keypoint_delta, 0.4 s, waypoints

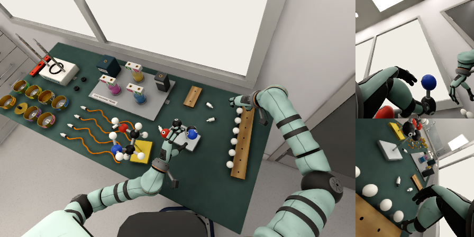R 176 744 426, 12 96 24, -90 1 44, 51, tips 12 8 104, 18 71 105, 3 71 105. L -65 675 272, 70 32 64, 13 82 -55, 53, tips 13 -7 104, 18 -72 105, 4 -72 106. Base. Camera 850, -11 88 46, 99 13 0

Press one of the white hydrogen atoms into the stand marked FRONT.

R503530513494501491507500496t500500500i500500500m500500500 L507536509506483513493472508t500500500i500500500 B500500500
